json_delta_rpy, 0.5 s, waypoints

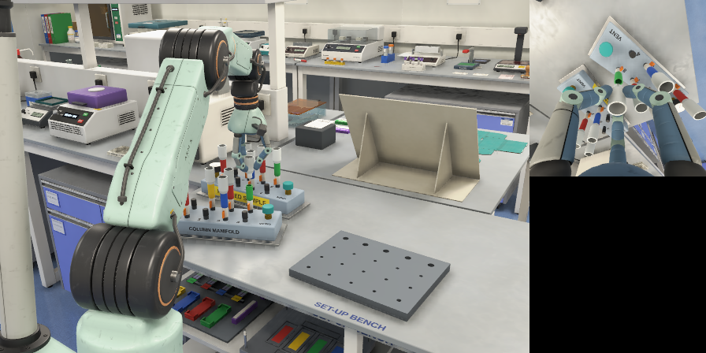R 555 252 184, 0 1 -100, -51 86 0, 18, tips 0 -17 146, 14 9 146, -15 9 147. Base. Camera -403 -520 635, 74 56 -37, 59 -81 -4

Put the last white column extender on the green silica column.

{"arm": {"position": {"x": -0.4, "y": 2.5, "z": -4.1}, "rotation": {"roll": 0.2, "pitch": 0.0, "yaw": 0.1}, "grip": 0.02, "thumb": {"thumb_x": 0.0, "thumb_y": 19.2, "thumb_z": -10.6}, "index": {"index_x": -24.7, "index_y": -13.4, "index_z": -17.0}, "middle": {"middle_x": 26.5, "middle_y": -16.1, "middle_z": -18.7}}}
